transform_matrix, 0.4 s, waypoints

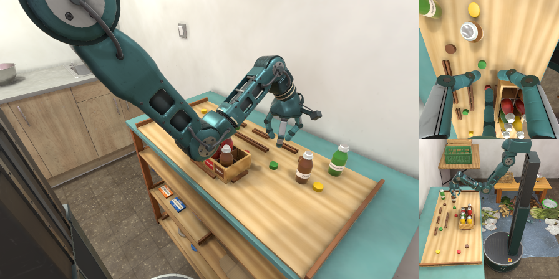R 551 12 162, -2 1 -100, -93 36 2, 38, tips 0 -27 152, 24 14 153, -24 14 152. Base. Camera 51 -372 577, 42 70 -57, 84 -54 -4
matrix: -0.360 -0.933 -0.018 0.551 -0.933 0.359 0.007 0.012 0.000 0.019 -1.000 0.162; gripper: 0.038; thumb: 0.000 -0.027 0.152; index: 0.024 0.014 0.153; middle: -0.024 0.014 0.152
base: 0.000 0.000 0.000

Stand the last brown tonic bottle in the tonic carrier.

matrix: -0.465 -0.885 -0.005 0.599 -0.885 0.465 0.003 -0.064 -0.001 0.006 -1.000 0.153; index: 0.023 0.013 0.153; middle: -0.023 0.013 0.152
base: 0.000 0.000 0.001
